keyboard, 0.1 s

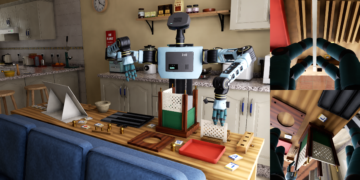R -26 216 1455, 21 98 -2, 10 0 100, 112, tips 19 -66 131, 19 66 131, -19 66 131, -19 -66 131. L 453 445 1218, 0 100 0, 58 0 82, 0, tips 18 8 131, 19 -9 131, -19 -9 131, -19 8 130. Base. Camera 556, -1 20 98, 100 2 0

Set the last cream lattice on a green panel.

L> a1 r16 e3 x1
